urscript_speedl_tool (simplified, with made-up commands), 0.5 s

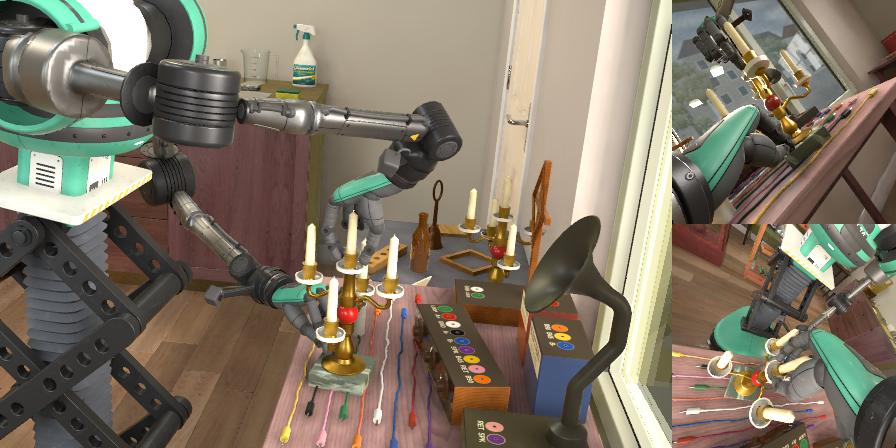R 48 430 1138, 0 100 1, -87 -1 49, 25, tips 15 27 124, 24 67 125, 6 67 126, -10 40 66, -22 39 60. L 25 602 1176, 53 64 -55, -45 77 46, 0, tips 14 -46 122, 23 -48 125, 5 -51 126, -10 -43 56, -22 -41 51. Base. Camera 703, 2 32 95, 100 -6 0

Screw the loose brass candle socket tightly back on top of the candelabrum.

right: speedl(in_tool([-0.003, 0.000, 0.002, 0.01, 0.00, 0.06]), a=5)
right: rq_move(216)
right: set_thumb([0.001, 0.008, 0.000])
right: set_index([0.000, -0.010, 0.000])
right: set_middle([0.000, -0.015, -0.001])
right: set_ring([0.000, 0.000, 0.000])
right: set_little([0.000, 0.000, 0.000])
left: speedl(in_tool([0.000, 0.000, 0.000, 0.00, 0.00, 0.00]), a=5)
left: rq_move(255)
left: set_thumb([0.000, 0.000, 0.000])
left: set_index([0.000, 0.000, 0.000])
left: set_middle([0.000, 0.000, 0.000])
left: set_ring([0.000, 0.000, 0.000])
left: set_little([0.000, 0.000, 0.000])
set_base([0.000, 0.000, 0.000])
